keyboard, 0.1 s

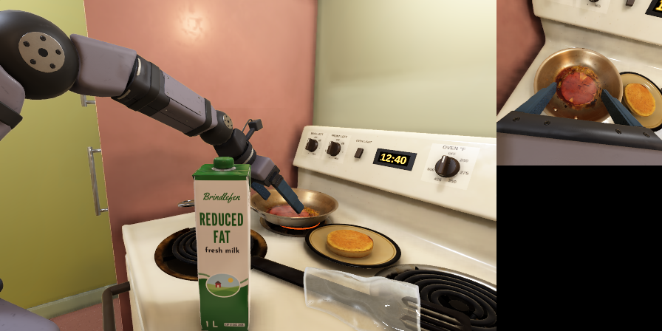R 84 232 664, 55 72 42, 60 1 -80, 112. Camera 299, 0 20 98, 100 1 0

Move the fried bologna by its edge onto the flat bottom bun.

> d1 f5
